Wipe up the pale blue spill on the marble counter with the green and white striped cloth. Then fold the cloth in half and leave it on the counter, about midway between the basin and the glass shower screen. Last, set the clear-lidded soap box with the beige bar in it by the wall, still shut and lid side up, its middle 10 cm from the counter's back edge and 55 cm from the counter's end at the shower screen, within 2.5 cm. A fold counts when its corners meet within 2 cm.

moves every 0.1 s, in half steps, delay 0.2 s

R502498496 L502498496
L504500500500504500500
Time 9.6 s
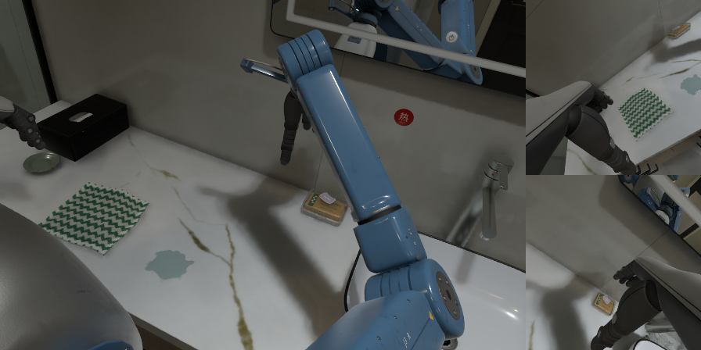C539 R531631444499600499544501590136t521485675i530648677m506649678r482650673l460647646e565627332 L371640420500600499456499410136t521515675i530352677m506351678r482350673l460353646e289645337

L508506503500510500500
R500498498 L513512507500518500500
L517520511502524500500
L521524512502528500500
L523526514502532500500
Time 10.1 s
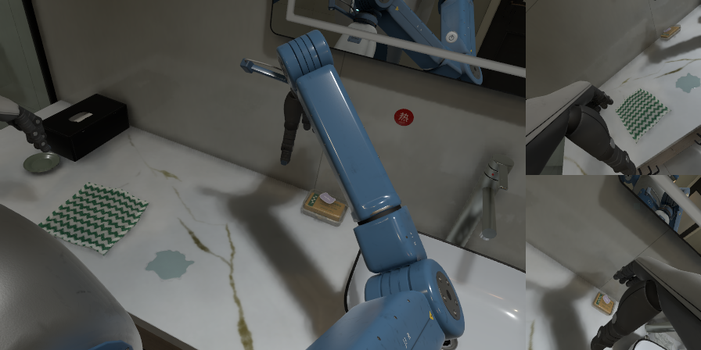C539 R531631444500600499544501590136t521485675i530648677m506649678r482650673l460647646e564627332 L374644423500600499443499418136t521515675i530352677m506351678r482350673l460353646e289645338

L525528516500534498500
L524528518500534498500
L524530518502534498500
L525530516502534498500
L525528516502534498500
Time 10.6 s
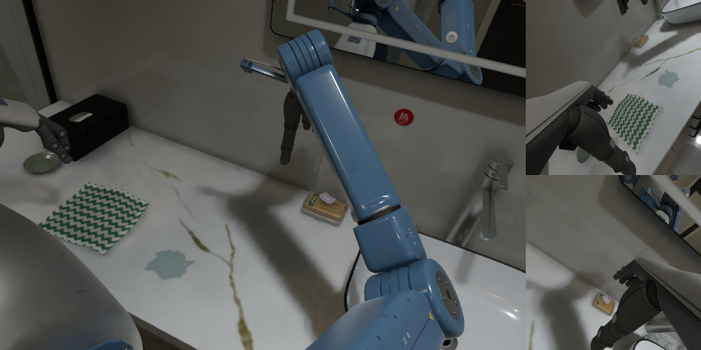C539 R531631444500600499544501590136t521485675i530648677m506649678r482650673l460647646e564627332 L380652428500600499421499439136t521515675i530352677m506351678r482350673l460353646e288642342

L525528516502534500500
L525530516502534498500
L525528516502536498500
L526528518502536498500
L524528518502534498500
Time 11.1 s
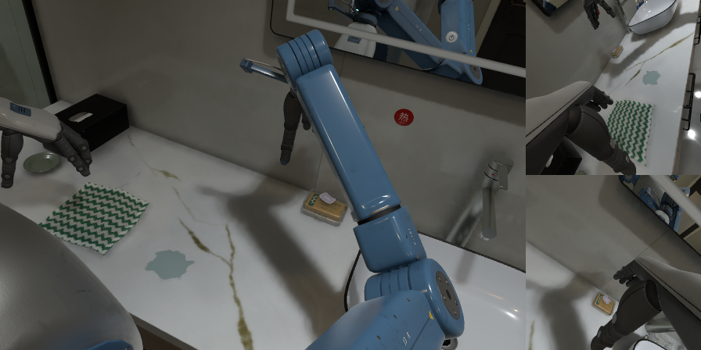C539 R531631444500600499544501590136t521485675i530648677m506649678r482650673l460647646e564627332 L387660433499600499405499468136t521515675i530352677m506351678r482350673l460353646e289639351

L525530516500534498500
L525528516500534498500
L523526516502534500500
L521524514502534500500
L519520510502534498500
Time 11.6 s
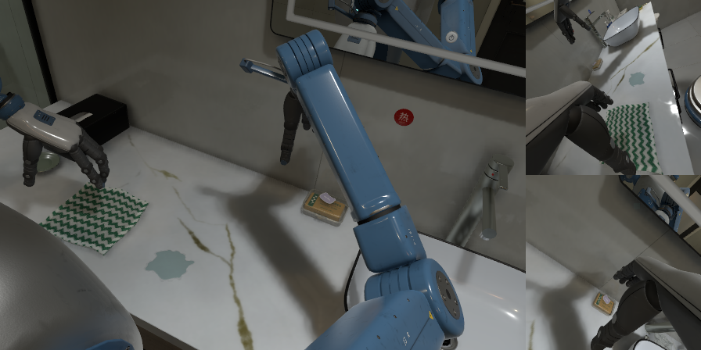C539 R531631444500600499544501590136t521485675i530648677m506649678r482650673l460647646e564627332 L393668438499600499400499496136t521515675i530352677m506351678r482350673l460353646e293637362

L515514507500534498500
L510510505500534500500
L508510505502534500500
L515530509502526500500
L525560516500514500500e548536520
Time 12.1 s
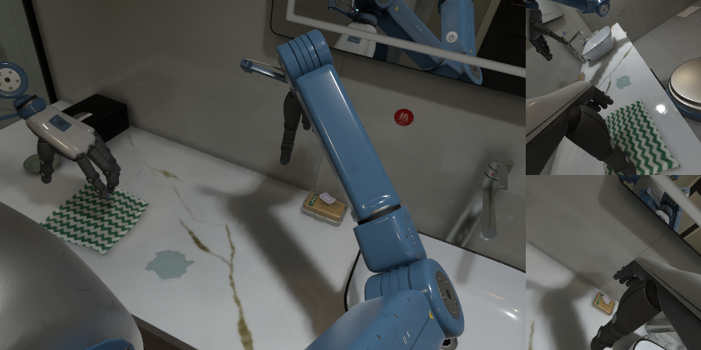C539 R531631444500600499544501590136t521485675i530648677m506649678r482650673l460647646e564627332 L396673441500600500405500531136t521515675i530352677m506351678r482350673l460353646e300637372

L525574516e547542510
L517572511
L506556503
L502540498
L500520496
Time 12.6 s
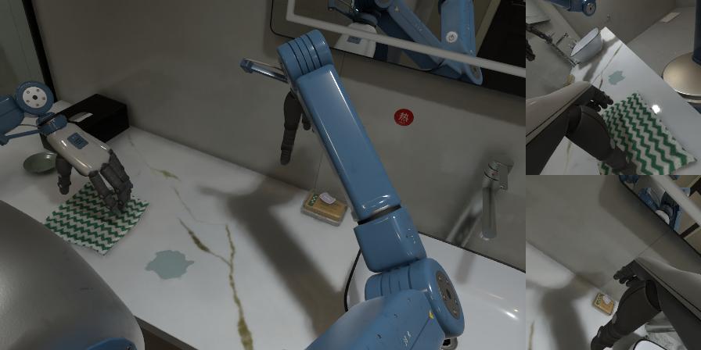C539 R531631444500600499544501590136t521485675i530648677m506649678r482650673l460647646e564627332 L401690444500600499406500534136t521515675i530352677m506351678r482350673l460353646e308645373

hold
L502498498
hold
hold
hold
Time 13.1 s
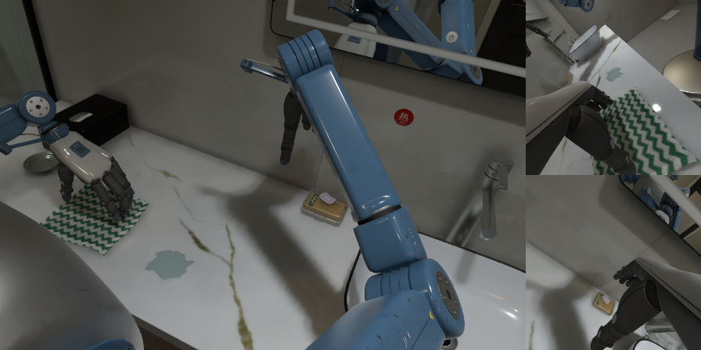C539 R531631444499600499544501590136t521485675i530648677m506649678r482650673l460647646e565627332 L401693444500600500406500534136t521515675i530352677m506351678r482350673l460353646e308646372

hold
L500496494
L501494494
hold
hold
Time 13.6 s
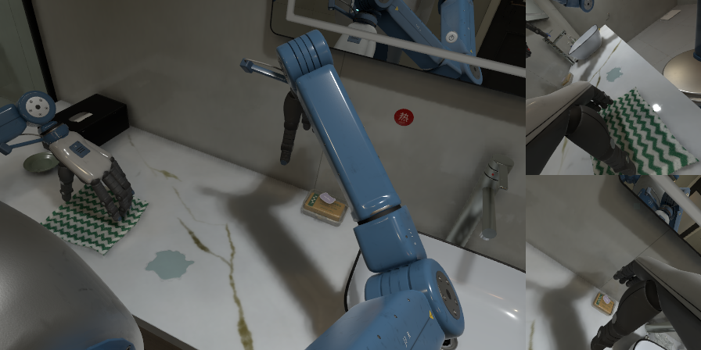C539 R531631444499600499544501590136t521485675i530648677m506649678r482650673l460647646e564627332 L401692443500600500406500534136t521515675i530352677m506351678r482350673l460353646e308646372

hold
L500500498
L500504496
L500508496
L500510494
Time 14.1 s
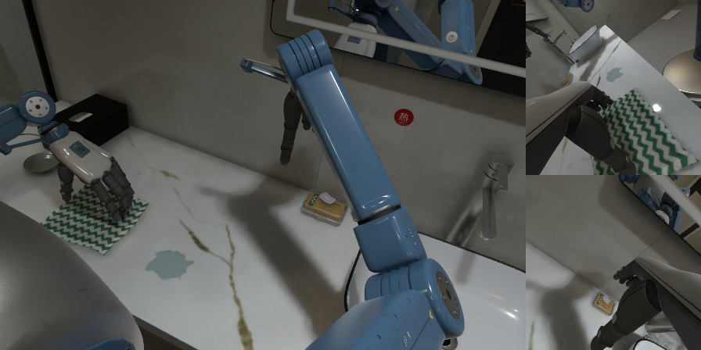C539 R531631444499600499544501590136t521485675i530648677m506649678r482650673l460647646e564627332 L401693443500600500406500534136t521515675i530352677m506351678r482350673l460353646e308646372

L500510496
L500510496
L500508498
L500508498
L500508498
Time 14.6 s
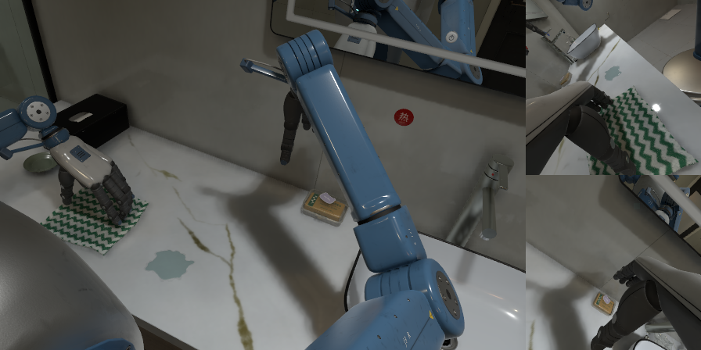C539 R531631444499600499544501590136t521485675i530648677m506649678r482650673l460647646e564627332 L400697443500600500406500534136t521515675i530352677m506351678r482350673l460353646e308647371

L500510498
L500510498
L502508498
L502508498
L500508498
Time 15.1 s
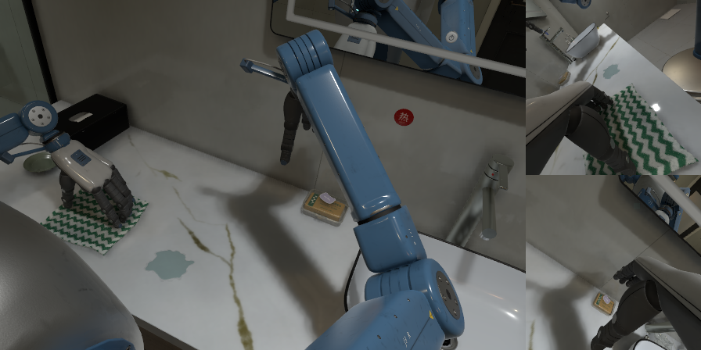C539 R531631444500600499544501590136t521485675i530648677m506649678r482650673l460647646e564627332 L400700443500600500406500534136t521515675i530352677m506351678r482350673l460353646e309648371

L500498498
hold
hold
hold
hold
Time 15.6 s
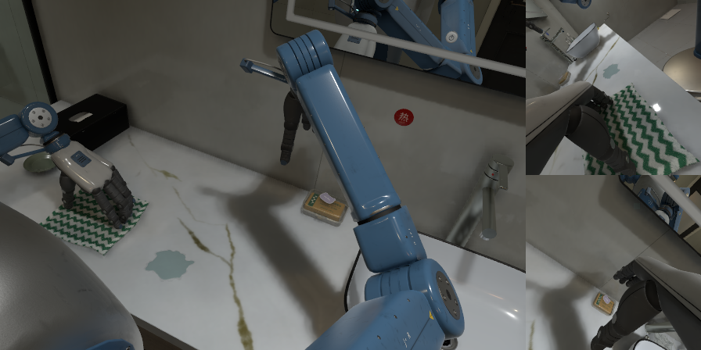C539 R531631444499600499544501590136t521485675i530648677m506649678r482650673l460647646e564627332 L400700443501600500406501534136t521516675i530351677m506351678r482350673l460353646e309648370

hold
hold
hold
L500500496
L503500494
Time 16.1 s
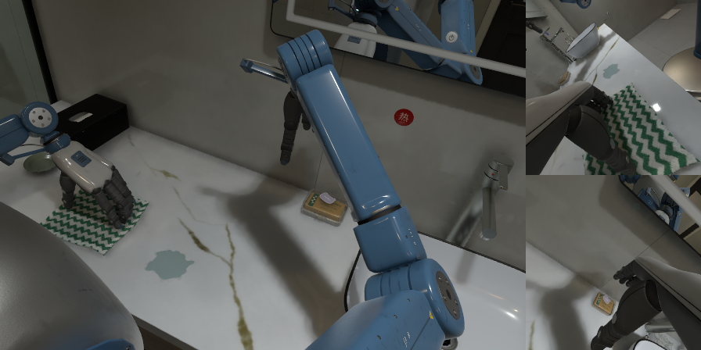C539 R531631444499600499544501590136t521485675i530648677m506649678r482650673l460647646e564627332 L400700443500600500406500534136t521516675i530351677m506351678r482350673l460353646e309648370

L511502489500502502500
L522502480500506502500
L532502471500508502500m500500501
L543502462500508502500
L556502453500510502500
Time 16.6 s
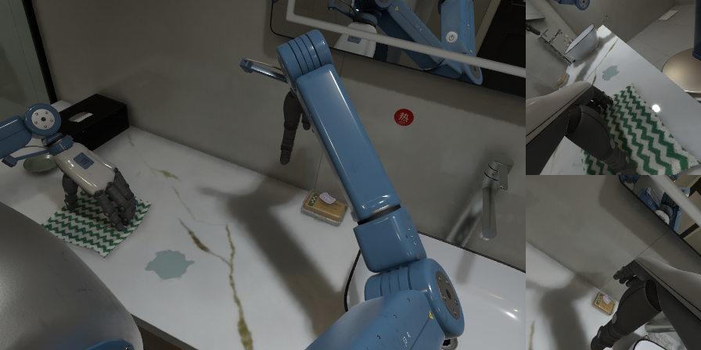C539 R531631444500600499544501590136t521485675i530648677m506649678r482650673l460647646e564627332 L404700440501600500407501537136t521516675i530351677m505351678r482350673l460353646e310649371

L564502447500512502500
L566502444500514502500m500499500
L564502445500514502500
L565502442500514502500
L566502444500514502500m501499500
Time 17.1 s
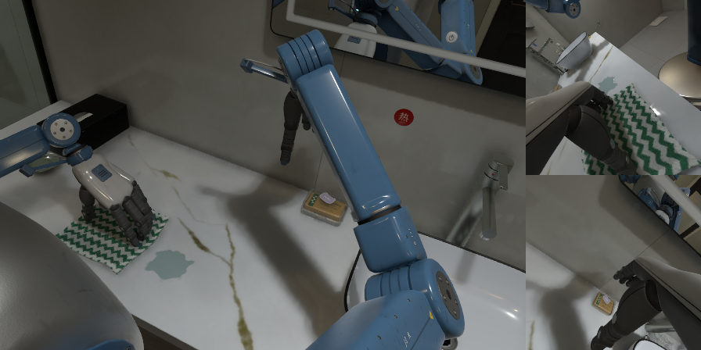C539 R531631444500600499544501590136t521485675i530648677m506649678r482650673l460647646e564627332 L421700427501600500412501547136t521516675i530351677m505351678r482350673l460353646e316653372

L568502446500512502500
L568502448500508502500
L568502448
L568504448
L570502450
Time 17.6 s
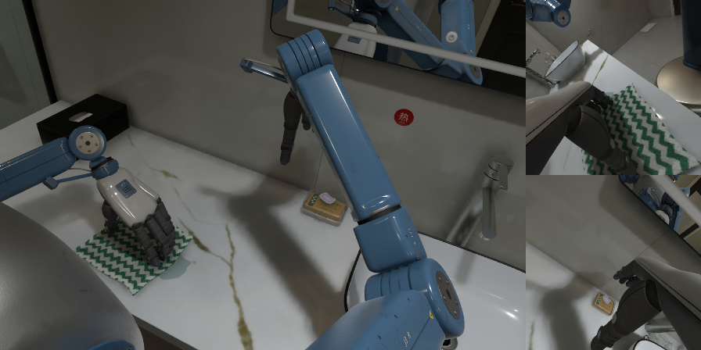C539 R531631444500600499544501590136t521485675i530648677m506649678r482650673l460647646e564627332 L437700415500600500415500553136t521516675i530351677m506352678r482350673l460353646e326659373

L572502452m500497500
L572502450
L573502456m500496500
L572502468
L552502494m500496500
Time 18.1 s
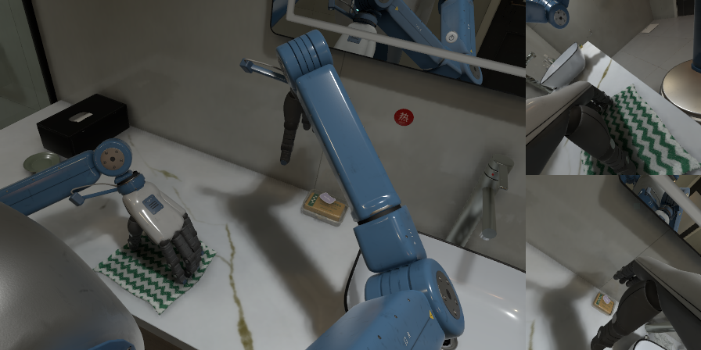C539 R531631444500600499544501590136t521485675i530648677m506649678r482650673l460647646e564627332 L457700403500600500415500553136t521516675i530351677m506352678r482350673l460353646e338665374

L518502529
L480502550
L450502552500500500500
L434502548m499503501
L430502548m499504501
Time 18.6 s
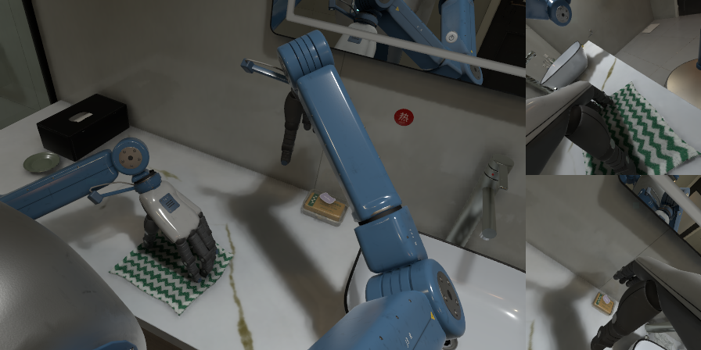C539 R531631444499600499544501590136t521485675i530648677m506649678r482650673l460647646e564627332 L457700411501600500416501554136t521516675i530351677m506346677r482350673l460353646e342664378

L434502550m499505501
L438502553500498502500m499506501
L443504559500494504500
L445504563500492504500m500505501
L449504564502492502500m500506501
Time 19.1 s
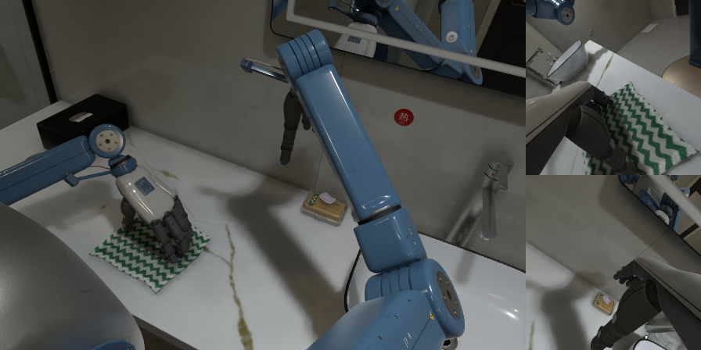C539 R531631444499600499544501590136t521485675i530648677m506649678r482650673l460647646e564627332 L439700426501600500415501552136t521516675i530351677m505348678r482350673l460353646e331658379

L449502564502492502500
L449502564500492504500m500506501
L449504564500494504500m500506501
L453502562502494504500
L458502554502494504500
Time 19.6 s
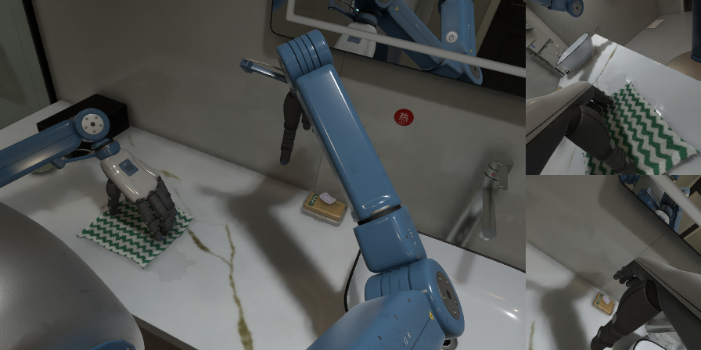C539 R531631444499600499544501590136t521485675i530648677m506649678r482650673l460647646e564627332 L428700441501600499412501548136t521516675i530351677m506350678r482350673l460353646e328653382

L469502541
L476502528502496504500
L485502515t500501500
hold
Lm499505501
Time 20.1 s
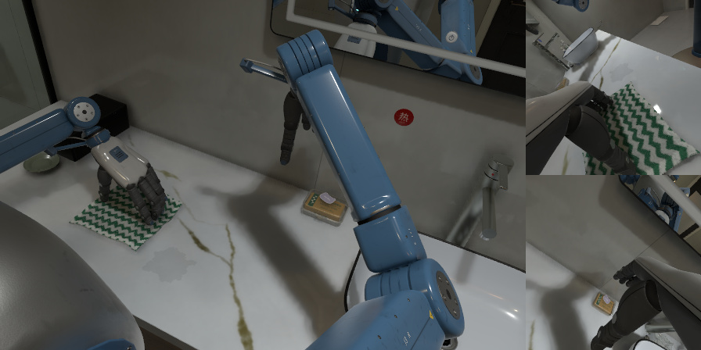C539 R531631444499600499544501590136t521485675i530648677m506649678r482650673l460647646e564627332 L420700451501600500411501545136t521516675i530351677m506351678r482350673l460353646e327650385

hold
hold
R494502497t500503501i500497501m500496500r500496500l500497501 L498490498
R484508495500498500500t500507501i500493501m500493500r500493500l500495503 L498470498t500497501
R469518495500496500500t500510501i500490501m500490500r500490500l500493504 L498464500500496502500t500493502i500504501m500503500r500504500l500503501
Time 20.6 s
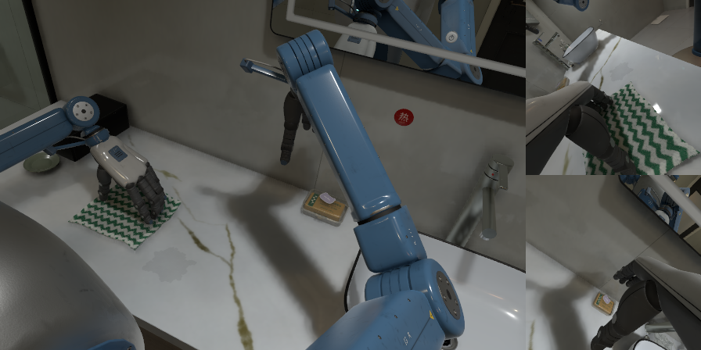C539 R530631444499600499544501590136t521485675i530648677m506648678r482649673l460646646e564627332 L420699451501600500411501545136t521516675i530351677m505353678r482350673l460353646e326650385

R459522493500494500500t500511500i500490500m500489500r500490500l500494503 L498472500500490500500t500490501i500507501m501504499r500507500l500505503
R451528492500494500500t500510500i500490500m500489500r500489500l501494503 L494486500500484500500t500489501i500510501m501506499r500510500l500507504
R445532493500492500500t500510500i500490500m500489500r500489500l501494503 L492490503500478500500t500490500i500510500m500509500r500511500l500506503
R441536491500492500500t500510500i500489500m500489500r500489500l500495502 L492490503500476500500t500490500i500510500m500510500r500511500l501506503
R441534491502492500500t500511500i500489500m500489500r500489500l500493503 L492488503502476500500t500490500i500510500m500511500r500511500l501506503
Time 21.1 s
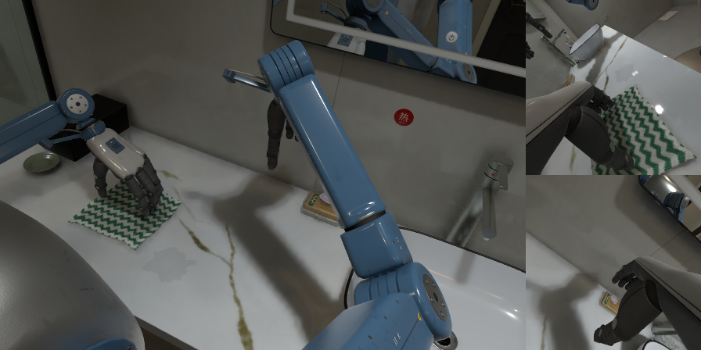C539 R519638443500600499540501592109t521501677i530631678m506632678r482632673l461637651e560632332 L419694452500600500406500535119t522503677i530362678m506362678r482361673l460360650e323648384

R441536491502492500500t500512500i500489500m500489500r500489500l500493503 L490490501502476500500t500489500i500510500m500511500r500511500l500505502
R441536493500492500500t500512500i500489500m500489500r500489500l500491502 L490490503500476500500t500489500i500511500m500511500r500511500l500507503
R441534493500492502500t500511500i500489500m500489500r500489500l500490501 L492492503500476500500t500490500i500511500m500511500r500511500l500507503
R439536493500492502500t500510500i500489500m500489500r500489500l500490500e476518504 L492492503500476500500t500491500i500511500m500511500r500511500l500509502
R441536491500492500500t500509500i500489500m500489500r500489500l500490500e480514504 L490492503502476500500t500491500i500511500m500511500r500511500l500510501
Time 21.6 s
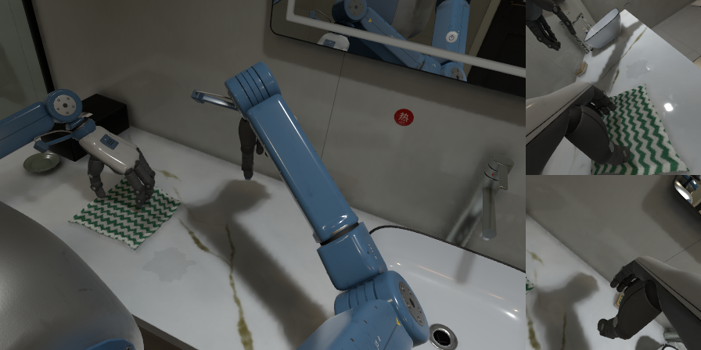C539 R503648442500600499533501594075t521518677i530614678m506614678r482615673l461623655e554638333 L416692454500600500401500513086t521486677i530379678m506379678r482378673l461369654e318648379

R441534491500492500500t500509500i500489500m500489500r500489500l500490500e495498506 L490492503502478500500t500491500i500511500m500511500r500511500l500510500
R441534491500492502500t500509500i500489500m500489500r500489500l500489500e499492508 L490494503502478500500t500491500i500511500m500511500r500511500l500510500
R443534493502492502500t500509500i500493500m500489500r500489500l500489500 L492494503500476500500t500491500i500511500m500511500r500511500l500510500
R443534493500492502500t500509500i500494500m500495500r500495500l500489500 L492496503500476500500t500491500i500511500m500511500r500511500l500511500
R441536493500492500500t500504500i500498500m500499500r500496500l500490500 L490496503502476500500t500490500i500511500m500511500r500511500l500511500
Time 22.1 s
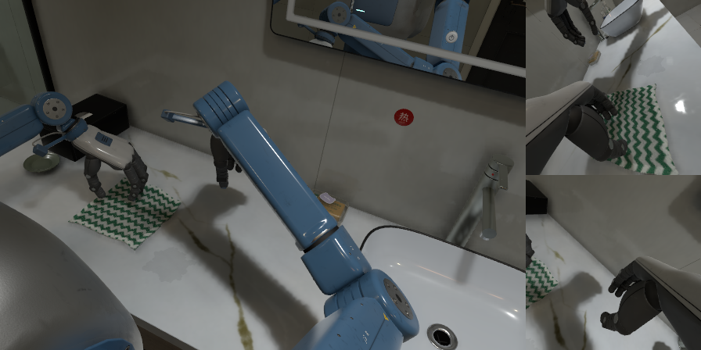C539 R488658440500600500526500597044t521532677i530597678m506597678r482598673l461606655e551639334 L414691455499600500400499491056t521473677i530397678m506396678r482396673l461386655e314648375

R441534493500492500500t501508498i500492498m500497499 L490494503502476500500t500490500i500506500m500505500r500505500l500511500
R439534491502492500500t500499500i500498500m500498500l500499500 L490496501500476500500t500500499i500501500m500501500r500504500l500510500
R441534491502488502500t500502500l500499500 L492496503502478500500t501485496i500509497m500505498
R443536493502484502500t500507499i500498500m500499500 L492498503502476500500t500499500i500502500m500502500l500501500
R443538495500488500500t501521495i500489497m500495498e474510506 L492498503500476500500t500498500l500501500
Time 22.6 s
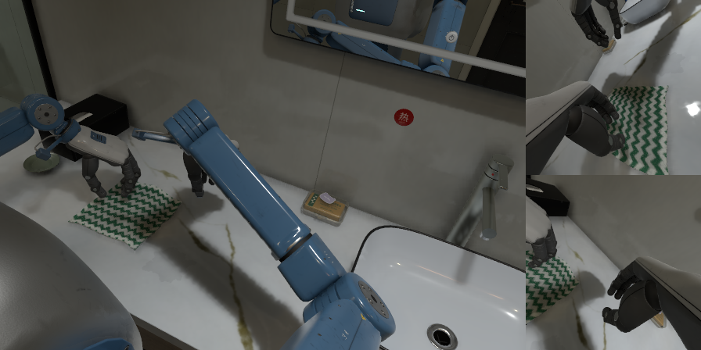C539 R472667439500600500518500598034t522538676i530592678m506593678r482594673l461598655e543644335 L411691457500600500405500469035t522462676i530407678m506406678r482406673l461403655e310649370

R444538499500494500500t500500501i500501500m500499500 L490498503500476500500t500499500i500500501m500501500
R444538503t499494502i500504501m500501501 L490500503502478502500t501484496i500508498m500505499
R444540503 L490500503502476502500t500501501i500499500m500499500
R446542504 L490500503500476500500t499505502m500498501
R449542508 L492500503500476500500
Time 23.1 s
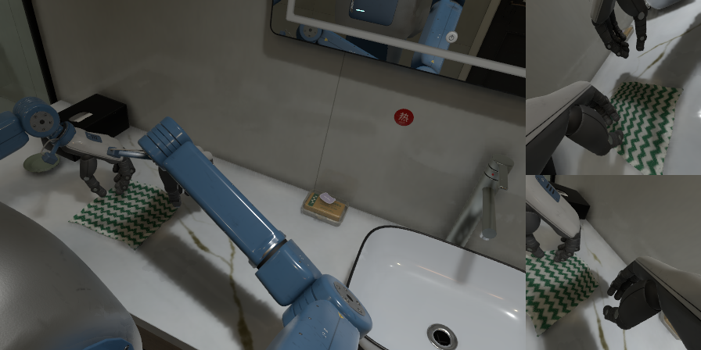C539 R456678439501600499512501599029t521542677i530592678m506592678r482594673l460597655e534648337 L408691458499600500414499449016t522450674i530414677m506411677r482406673l461403655e309651366

R453542510 L492502503502478500500
R459538511 L492504503502476502500
R465532511e469504509 L490502503502478502500
R471526508e475502508 L492500503500480500500
R476520506e483498507 L494502502500484500500
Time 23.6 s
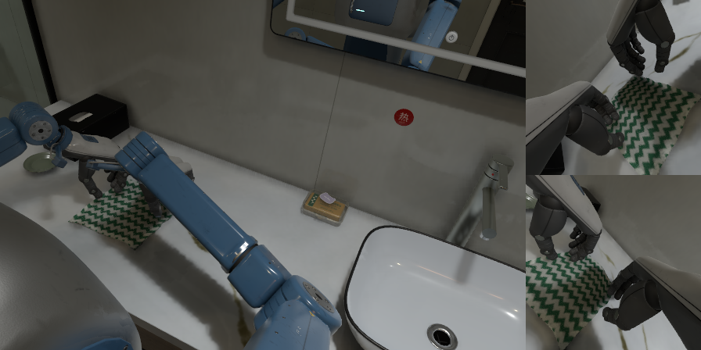C539 R444689443501600499512501599030t521541677i530592678m506593678r482594673l460597655e524651338 L406692460499600500427499431031t521459677i530408678m506407678r482406673l461403655e309654362

R484514503e491492511 L496502500500488502500
R492506501e499490510 L498498498502492502500
R498500500
hold
hold
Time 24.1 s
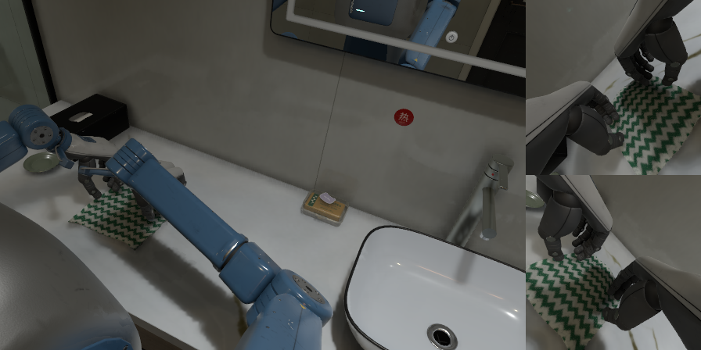C539 R440693444501600500512500599030t521541677i530592678m506593678r482594673l460597655e522650340 L404693460499600500435500424031t521459677i530408678m506407678r482406673l461403655e310656360

hold
hold
hold
R501496494
hold
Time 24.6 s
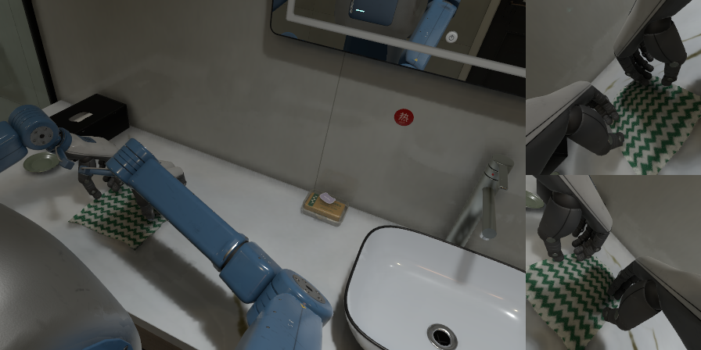C539 R440693444500600500512500599030t521541677i530592678m506593678r482594673l460597655e522650340 L404693460499600500435500424031t521459677i530408678m506407678r482406673l461403655e310656361

R502496496
L500498498
hold
R500500498 L500502498
R498514500500502500500 L500514500500502500500
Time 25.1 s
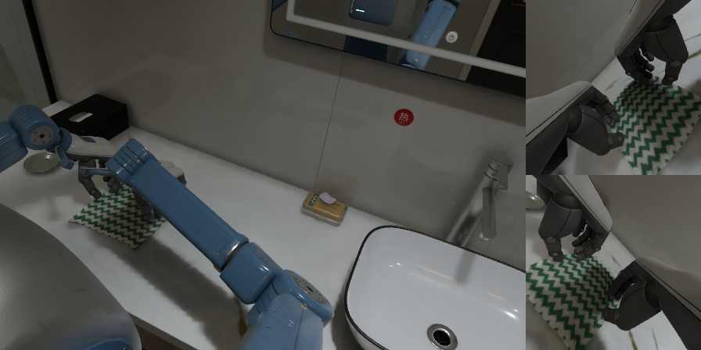C539 R440693444500600500512500599030t521541677i530592678m506593678r482594673l460597655e522650340 L404693460499600500434500424031t521459677i530408678m506407678r482406673l461403655e310656361

R494530500e495494506 L500528500
R492532501500502500500e501486512 L500530502500502500500
R496522502502502500500e503484512 L502522500500502500500
Re500492506 L500510500
L500500498
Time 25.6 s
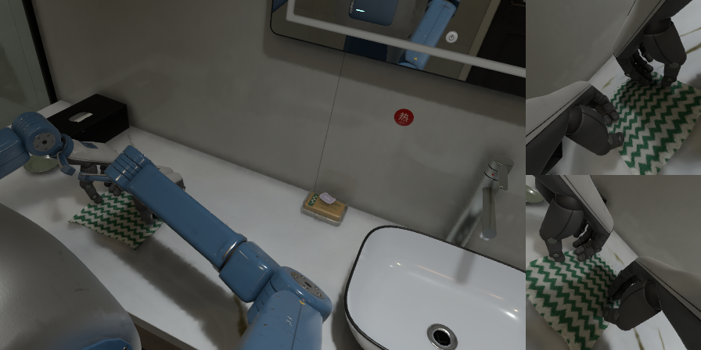C539 R439699445501600500514500599030t521541677i530592678m506593678r482594673l460597655e522648342 L404699461499600500433499426031t521459677i530408678m506407678r482406673l461403655e311657360

hold
hold
R502500498
R502502498 L500500498i500499500
R502504498 L500502496
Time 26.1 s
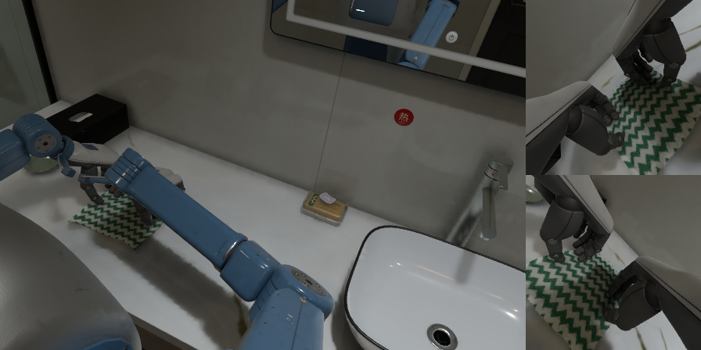C539 R439699445500600500514500599031t521541677i530592678m506593678r482594673l460597655e522648342 L404700461499600500433499426031t521459677i530408678m506407678r482406673l461403655e311657359

R502504498
R502506496 L502502498
Ri500501500 Lm500500499
hold
Rt500499500m500500499
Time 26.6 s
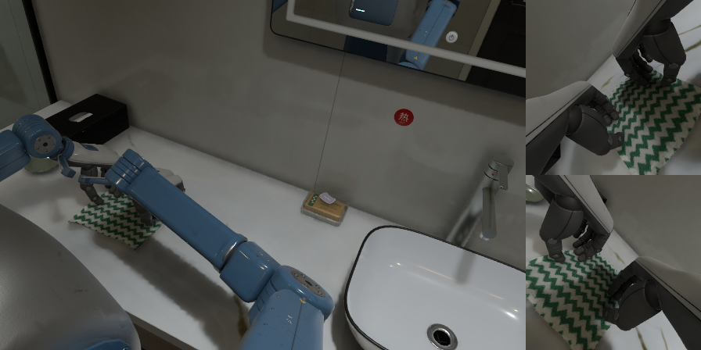C539 R439700445500600500514500599030t521541677i530592678m506593678r482594673l460597655e522648341 L404700461499600500433499426031t521460677i530408678m506408678r482406673l461403655e311657359

R502504498 L500502498
hold
Li501499501m499499501
Rt501499500
R502506498 L500504498
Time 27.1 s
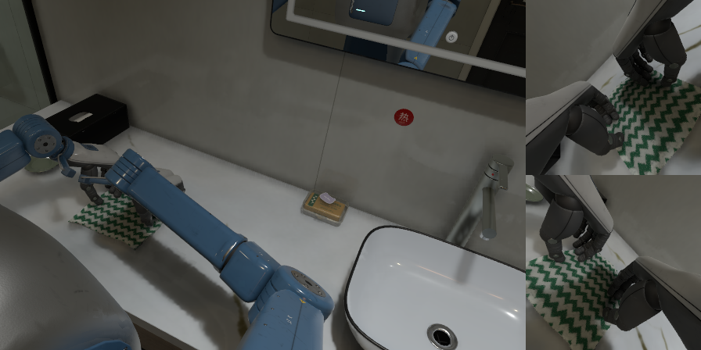C539 R439700445500600500514500599031t521541676i530592678m506593677r482594673l460597655e522648341 L404700461499600500433499426031t521460677i530408678m506407677r482406673l461403655e311657359

Lt501501499
Rm499500501 L502504496i500499500
Rt500502500i500499500m500501501r500497500l500497500 Lm501500500
Rt501506499i500497499m500499500r500495500l500495500
Rt501510498i500495499r500495500
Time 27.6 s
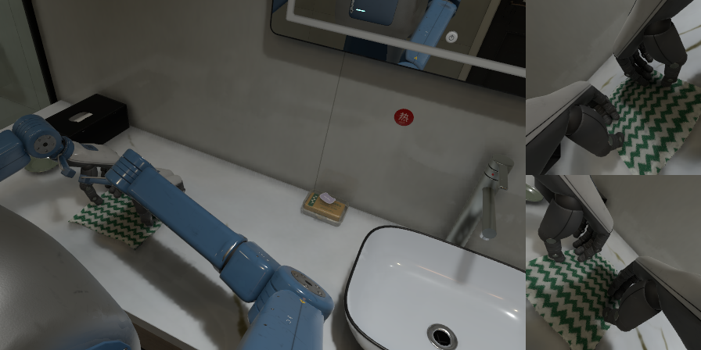C539 R439700445500600500514500599031t521540676i530592678m505592678r482593673l460596655e522648341 L404700461499600500433500426031t522460676i530408678m505407678r482406673l461403655e311657359

Rt501511498i500495499m500498499l501497500 Lt500500501
Rt501511497i500495499m500497499r500498500 Li500498500m500500501
Rt501508498i500495499m500497499l500498500
Rt500506498r500498500l500498500
R500504496m500498500
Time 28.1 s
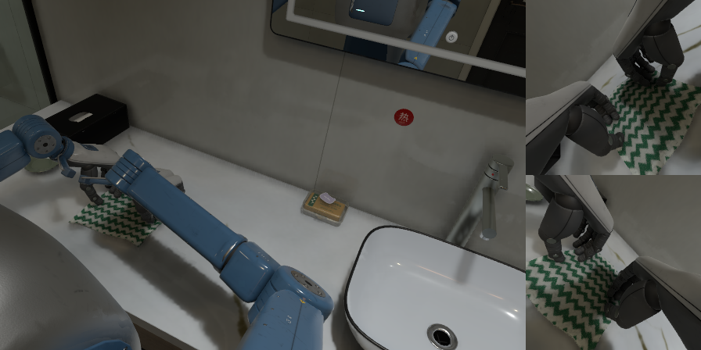C539 R439700445500600501514499599013t523554673i530585676m506589676r482587673l461590655e522648341 L404700461499600500433500426031t522460677i530407678m506408678r482406673l461403655e311657359

Rt500503500i500498500m500498500l500498500
R500504496i500498500r500499500
Ri500497500m500498500r500498500
R502506496t500503499i500497499m500498500l500498500
Ri500496499m500497500r500498500 Li499499501
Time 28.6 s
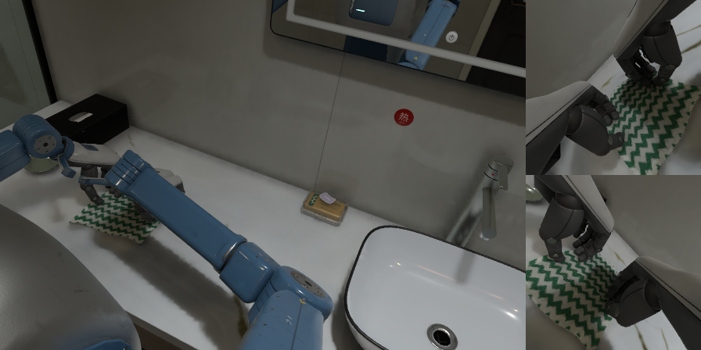C539 R439700445500600501514499599007t522557673i530583676m506587676r482585673l461588655e522648341 L404700461499600500433500426031t521460677i530407678m506408678r482406673l461403655e311657359

Rr500498500l500498500 Lm499499500
Rt500502500 Lt500500501
L500506498
Rt500502500m500499500 Lm500499500
R502506496t500503499i500497500r500499500l500499500 L500504498
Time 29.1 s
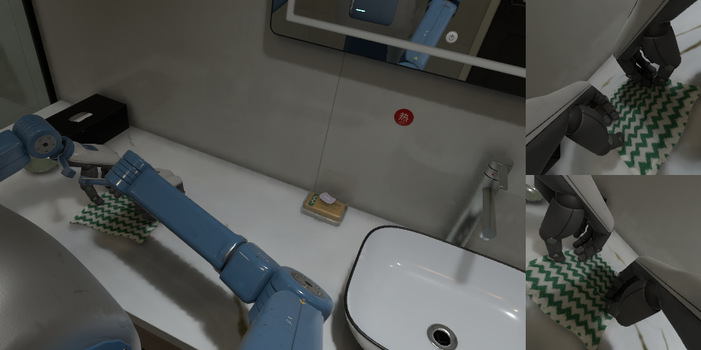C539 R439700445500600501514499599004t523558673i530581676m506585676r482583673l461586655e522649341 L404700461499600500433500426031t521460677i529408678m505407678r482406673l461403655e311657359

Rm500498500
Rl500498500 Lt500500499i501499500
Rr500499500
Rt500503500i499497499m500498500 Lm501500500
Rr500499500
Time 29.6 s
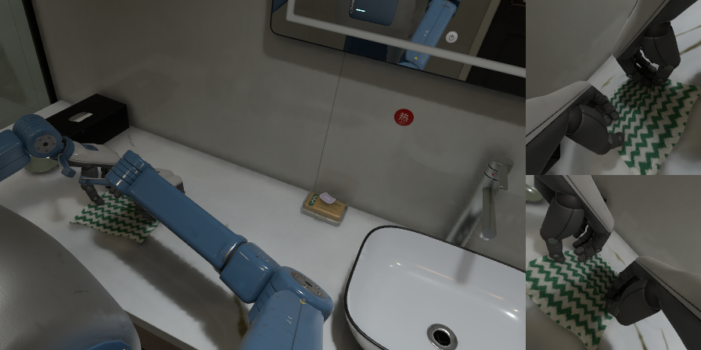C539 R439700445500600501514499599002t523559673i530580676m506584676r482582673l460584655e522649341 L404700461499600500433499426031t521459677i530408678m505407678r482406673l461403655e311657359

Rr500499500 L500502496
Rt500503499i500496499m500498500r500498500l500499500
Rt500503499l500498500 L500504498
Lt499501500
Rt500504499i500496499m500498500r500499500
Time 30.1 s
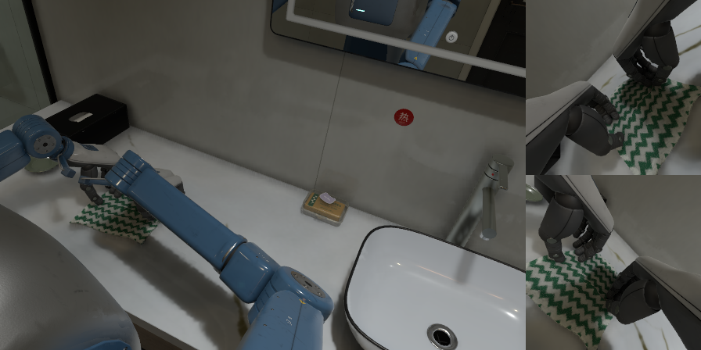C539 R439700445500600501514499599000t522560673i529580676m506582677r482580673l460583655e522649341 L404700461499600500433500426031t521459676i530407678m506407678r482406673l461403655e311657359

hold
Lm499500500
Ri500495499r500499500l501499500
Rt500504499m500498500
L500506496t500501501
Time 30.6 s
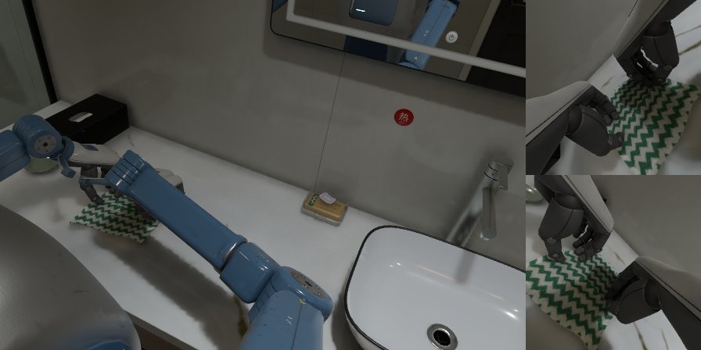C539 R439700445500600501514499599000t523560673i530579677m506582677r482578673l461581655e522648341 L404700461499600500433500426031t521460676i530408678m505407678r482406673l461403655e311657359

R500506494t500505499r500499500l500499500
Ri499495498m500497499 L500504498i499498501
Rt500505498r500499500l500499500 Lm500499501
R502506496t500505498i500494499r500499500l500499500
Ri500494499 Li500498500
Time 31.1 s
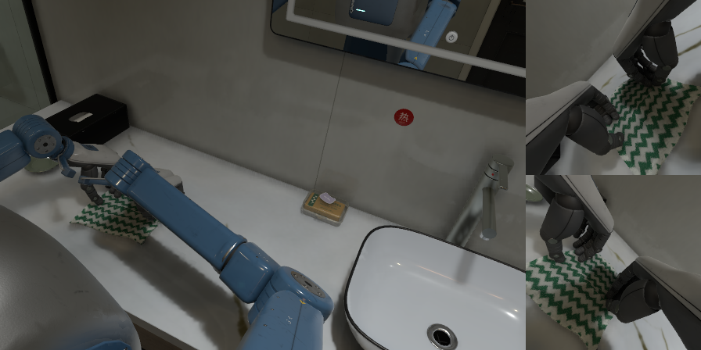C539 R439700445500600501514499599000t522561674i529579677m506580677r482577673l461580655e522649341 L404700461499600500433500426031t521460677i529408678m505407678r482406673l461403655e311657359

hold
Rr500499500l500499500 L500504498
Rt501505498
hold
Lm501500500
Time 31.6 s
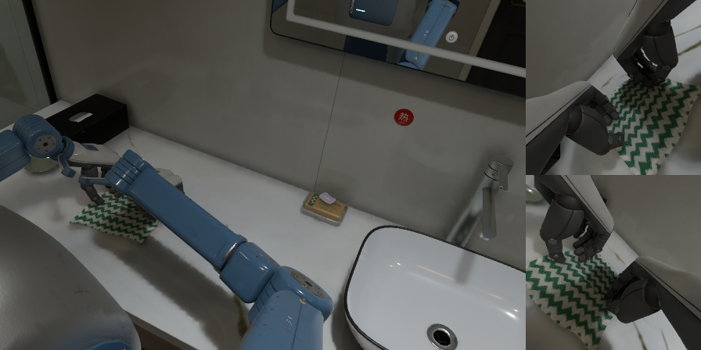C539 R439700445500600501514499599000t522562673i530578677m506580677r482576673l461579655e522648341 L404700461499600500433499426031t521459677i530407678m505407678r482406673l461403655e311657359

Rm500498500 Li500499500
hold
Lt500502499
hold
Ri500495498
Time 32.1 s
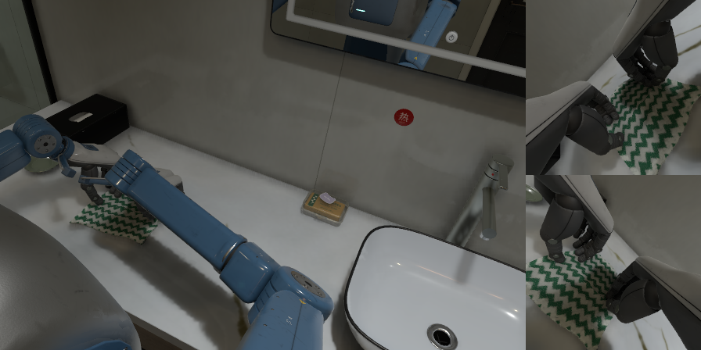C539 R439700445500600501514499599000t522562673i530578677m506579677r483576673l461579655e522648341 L404700461499600500433499426031t521460677i530407678m506407678r482406673l461403655e311657359

Lm499499500
L500504496t500501501
hold
hold
Lt501500501i501500501
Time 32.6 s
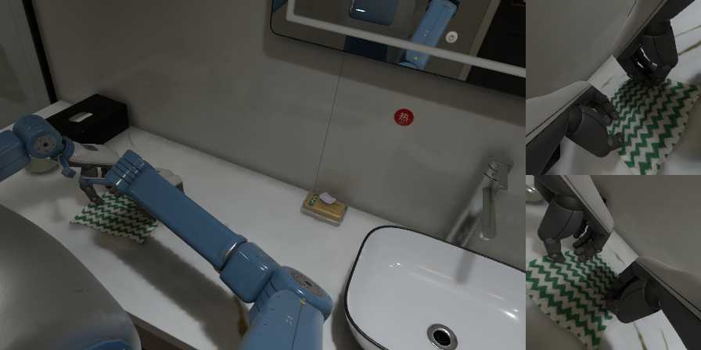C539 R439700445500600501514499599000t522562673i530578677m506579677r483576673l461579655e522648341 L404700461499600500433500426032t521460676i530407678m505407678r482406673l461403655e311657359

hold
hold
hold
R501504494 L500504498
R501496494 L500496496t500501500
